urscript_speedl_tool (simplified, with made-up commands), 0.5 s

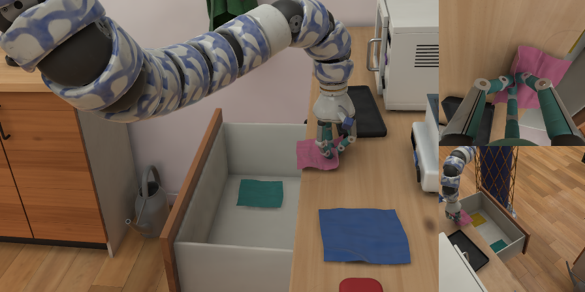R 212 640 1035, 3 100 -2, -93 3 37, 3, tips 0 -5 145, 10 7 148, -9 6 147. Camera 1557, -4 50 86, 100 8 0

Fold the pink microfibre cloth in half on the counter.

speedl(in_tool([0.000, 0.006, -0.029, 0.35, -0.03, -0.07]), a=5)
rq_move(255)
set_thumb([0.000, 0.000, 0.000])
set_index([0.000, 0.000, 0.000])
set_middle([0.000, 0.000, 0.000])
